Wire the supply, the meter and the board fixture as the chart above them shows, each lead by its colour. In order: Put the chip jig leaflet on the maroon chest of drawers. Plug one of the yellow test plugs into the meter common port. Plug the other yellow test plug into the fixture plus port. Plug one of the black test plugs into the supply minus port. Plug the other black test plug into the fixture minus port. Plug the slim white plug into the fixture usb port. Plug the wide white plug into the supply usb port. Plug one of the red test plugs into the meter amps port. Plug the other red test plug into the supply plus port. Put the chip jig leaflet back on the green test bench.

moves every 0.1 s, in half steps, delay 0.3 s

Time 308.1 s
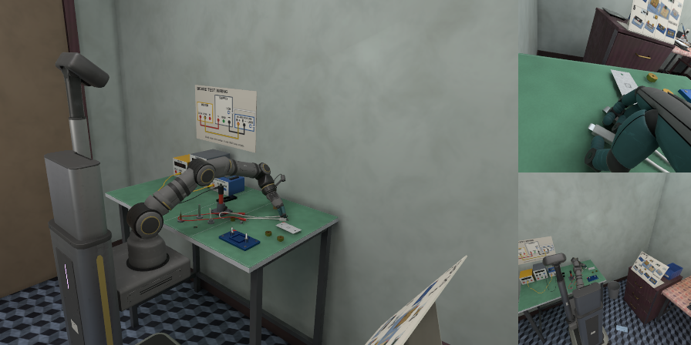C517 R529659611540592505514500401009t514523591i515554590m505536563e448601583

R498514500i498504503
hold
Ri498505503
hold
R498512498i497505503
R491498497
R481484497i497506503
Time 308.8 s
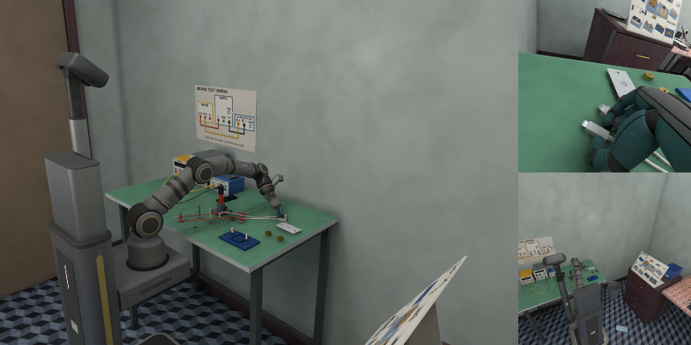C517 R528659611540592505514500401009t514523591i515554591m505536563e447601582

R475470496
R475462496
R483470496i500498499
Ri501496498
hold
hold
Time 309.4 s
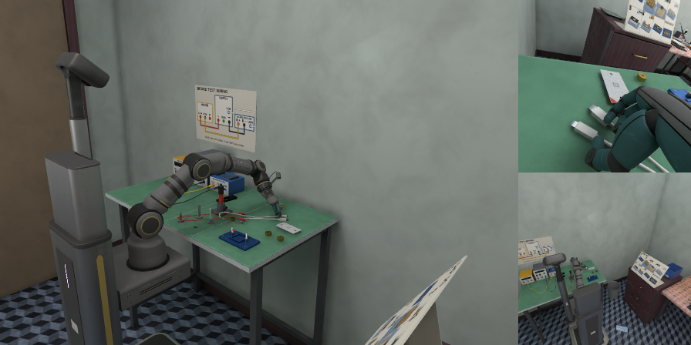C517 R524655611540592506514500401012t514523591i514559594m505536563e444595580

R527506504
R550516507498500500500
R554528508
R539532506
R521528503
